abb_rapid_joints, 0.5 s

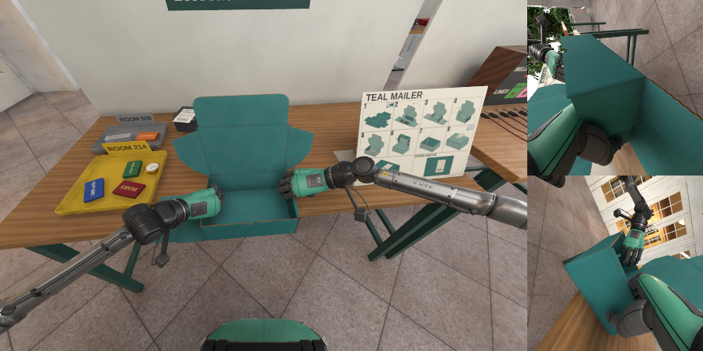R joints 70 57 -85 102 -58 34 83, 490 -81 819, 41 32 -86, -24 94 23, 3, tips 16 40 123, 22 58 125, 4 58 124, -13 59 121, -27 61 109. L joints 6 54 -27 127 28 -36 -53, 477 166 813, 80 17 -58, -11 98 13, 0, tips 14 -38 122, 22 -51 126, 5 -51 121, -13 -48 121, -28 -50 109. Torso joints 228. Base. Head 0 39. Camera 145 0 1278, 68 0 -73, 0 -100 0
T_ROB_R: MoveAbsJ [70.1,56.8,-84.8,101.9,-58.0,33.5,82.6], vmax, fine, tool0;
T_ROB_R: g_MoveTo 3.0;
T_ROB_R: Set_thumb [16.1,39.9,122.7];
T_ROB_R: Set_index [22.2,57.9,124.9];
T_ROB_R: Set_middle [4.2,57.9,124.3];
T_ROB_R: Set_ring [-12.6,58.6,121.1];
T_ROB_R: Set_little [-27.3,60.7,109.4];
T_ROB_L: MoveAbsJ [6.4,54.5,-27.4,127.0,28.4,-36.2,-53.3], vmax, fine, tool0;
T_ROB_L: g_MoveTo 0.0;
T_ROB_L: Set_thumb [13.6,-38.2,121.7];
T_ROB_L: Set_index [21.7,-50.9,125.8];
T_ROB_L: Set_middle [4.6,-51.2,120.9];
T_ROB_L: Set_ring [-13.1,-48.1,121.4];
T_ROB_L: Set_little [-27.8,-49.8,109.3];
Set_torso [228.4];
Set_base [0.0,0.0,0.0];
Set_head [0.1,39.1];

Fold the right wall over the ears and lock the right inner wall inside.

T_ROB_R: MoveAbsJ [66.9,55.8,-83.2,99.5,-55.0,33.7,77.6], vmax, fine, tool0;
T_ROB_R: g_MoveTo 0.0;
T_ROB_R: Set_thumb [20.7,76.0,100.5];
T_ROB_R: Set_index [19.2,35.9,114.8];
T_ROB_R: Set_middle [4.1,47.0,119.3];
T_ROB_R: Set_ring [-12.1,53.5,119.0];
T_ROB_R: Set_little [-27.5,58.0,108.5];
T_ROB_L: MoveAbsJ [20.4,57.9,-33.7,124.2,53.3,-41.7,-62.5], vmax, fine, tool0;
T_ROB_L: g_MoveTo 3.0;
T_ROB_L: Set_thumb [13.9,-35.0,121.3];
T_ROB_L: Set_index [21.7,-53.9,126.2];
T_ROB_L: Set_middle [4.6,-54.2,120.9];
T_ROB_L: Set_ring [-13.2,-51.4,121.3];
T_ROB_L: Set_little [-27.8,-53.3,109.3];
Set_base [0.0,-0.1,0.0];
